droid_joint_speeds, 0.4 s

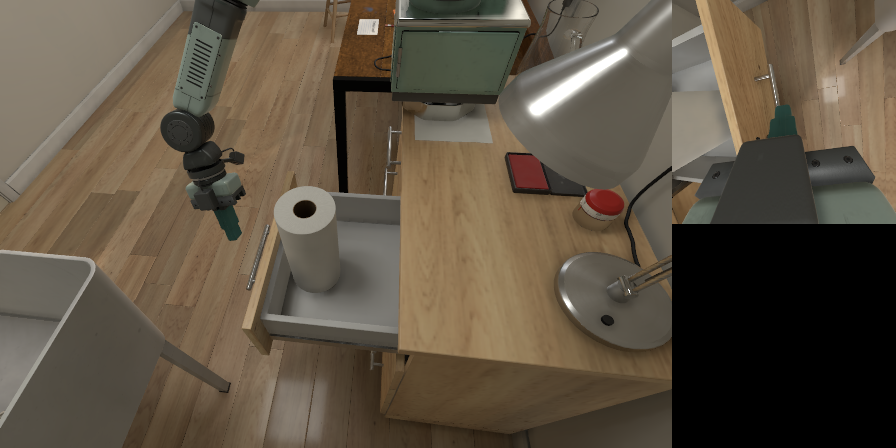R joints 53 79 4 65 36 39 -79, 458 -434 792, 38 23 -90, 0 -97 -24, 0. Camera 837 -142 1369, -59 -11 -80, -12 99 -5

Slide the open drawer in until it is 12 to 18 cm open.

[-0.01, 0.41, 0.03, -0.37, -0.02, -0.05, -0.02, 1.00]
